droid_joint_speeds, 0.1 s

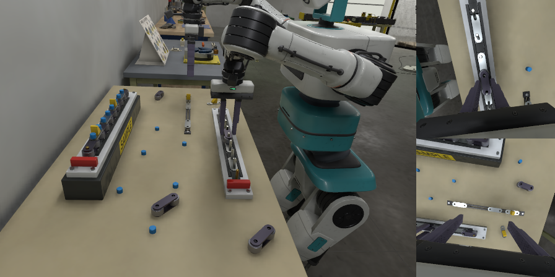R joints 133 48 -121 100 -63 88 -137, 450 -268 186, 0 0 -100, 0 -100 0, 128. L joints 109 12 -106 115 -77 72 7, 322 0 54, 0 0 -100, 100 -1 0, 29. Torso joints 339. Base. Camera 454 874 479, -7 -88 -46, -100 5 5

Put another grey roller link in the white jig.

[0.00, -0.01, 0.00, 0.00, 0.00, 0.00, 0.00, 0.00, 0.21, 0.46, 0.25, 0.04, 0.30, 0.35, -0.64, 0.77, -0.001, 0.000, 0.000, 0.00]
